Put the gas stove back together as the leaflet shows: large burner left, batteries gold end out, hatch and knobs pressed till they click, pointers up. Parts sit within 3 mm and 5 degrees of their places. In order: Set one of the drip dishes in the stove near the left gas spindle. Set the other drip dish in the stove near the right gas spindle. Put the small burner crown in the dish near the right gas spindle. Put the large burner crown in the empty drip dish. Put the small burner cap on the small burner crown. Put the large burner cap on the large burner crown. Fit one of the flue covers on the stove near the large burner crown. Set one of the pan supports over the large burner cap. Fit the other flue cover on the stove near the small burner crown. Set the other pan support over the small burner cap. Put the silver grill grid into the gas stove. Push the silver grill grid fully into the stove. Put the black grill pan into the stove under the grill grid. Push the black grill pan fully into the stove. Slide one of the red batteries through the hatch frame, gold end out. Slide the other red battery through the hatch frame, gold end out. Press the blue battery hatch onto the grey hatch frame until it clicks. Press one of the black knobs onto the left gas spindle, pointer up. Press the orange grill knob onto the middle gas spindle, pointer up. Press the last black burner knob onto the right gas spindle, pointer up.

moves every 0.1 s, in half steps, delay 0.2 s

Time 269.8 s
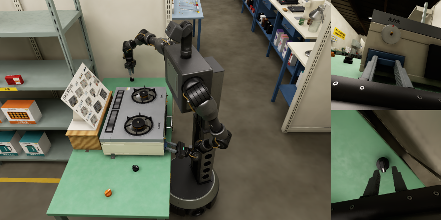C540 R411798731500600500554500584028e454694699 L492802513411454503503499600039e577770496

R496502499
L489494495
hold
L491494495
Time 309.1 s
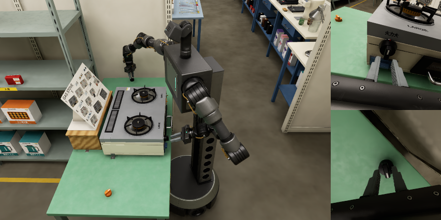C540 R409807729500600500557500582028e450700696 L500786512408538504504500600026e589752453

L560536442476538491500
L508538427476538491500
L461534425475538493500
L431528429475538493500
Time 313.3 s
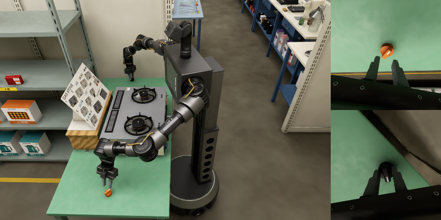C540 R409811729500600500557500582028e449703695 L408799435486594469592501460029e471715433

hold
hold
R501482498 L502500501498512499500
R500450494 L504502501498532499500
R500430471 L505510497500544500500
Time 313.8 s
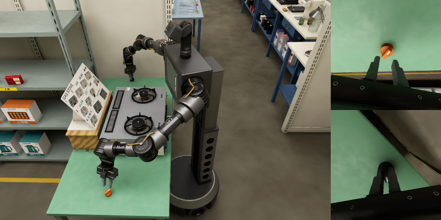C540 R409811729500600500557500582012e449703695 L408799435486594469592501460029e471715433

R499430435499500502500 L504520493500542500500
R497446406 L499532489500528500500
R495470393498500501500 L491542487
R492492388498500501500 L489544489
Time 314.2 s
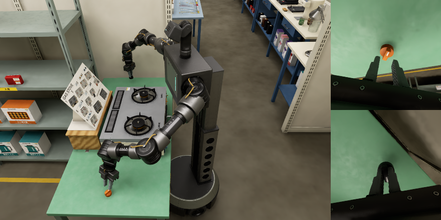C540 R409799723499600501557500582012e456693701 L409801434479594473579500438029e475716428

R493504386497500503500 L488536492
R493506384 L493524494499500502500
R495506384497500503500
R499506408
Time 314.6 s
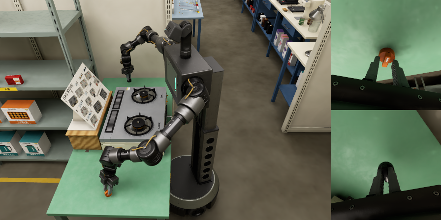C540 R408796700497600500557502582012e460690703 L407809432478594474575500434029e475719430

R499504452
R497500487
R498500499
hold
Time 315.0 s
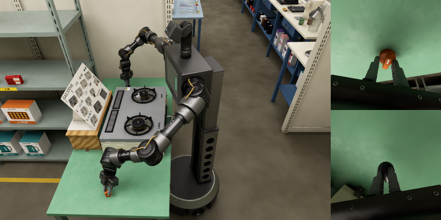C540 R407797683496600499557503582012e456691701 L407810432477594474575500434029e476720430

L502504501500500500471
hold
hold
hold
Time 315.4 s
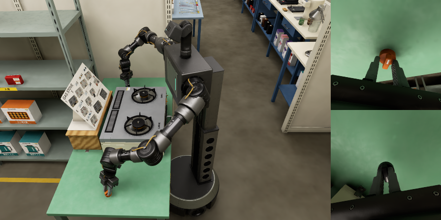C540 R407797683496600499557503582012e456691701 L407810432477594474575500434028e476720430

L500498500
L502472501
L511442497
L538428490502500501500
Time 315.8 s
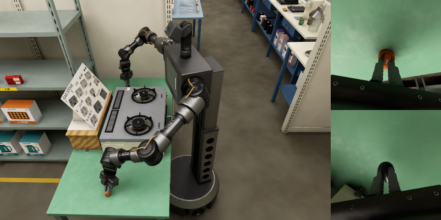C540 R407797683496600499557503582012e456691701 L407810432477594474575500434012e476720430

L569434482504502499500
L592454476506502500500
L602474470e584476436
L608492470505500497500
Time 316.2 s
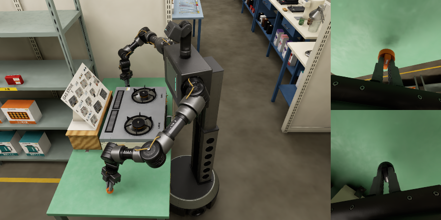C540 R407797683496600499557503582012e456691701 L412799431477594474575501434012e482714421

L608500472507500498500
L608508472
L608510472504502499500
L608510472504502499500
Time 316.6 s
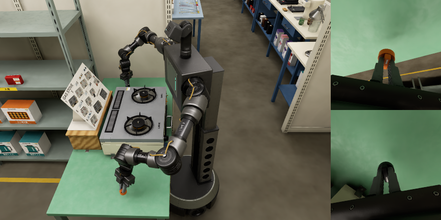C540 R407797682496600499557503582012e456691701 L435794424477595479575503433012e500710409

L599508474506502500500
L563506484
L525502492
hold
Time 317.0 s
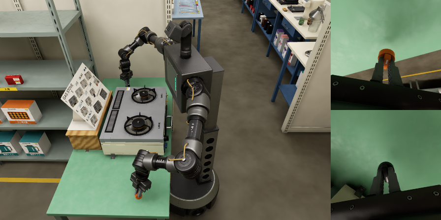C540 R407797682496600499557503582012e456691701 L456796419477596482574505433012e521707402

hold
hold
hold
hold
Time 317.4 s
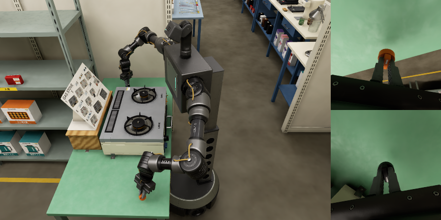C540 R407797683496600499557503582012e456691701 L459796418477596483574505432012e525706401

L502500499
hold
hold
hold
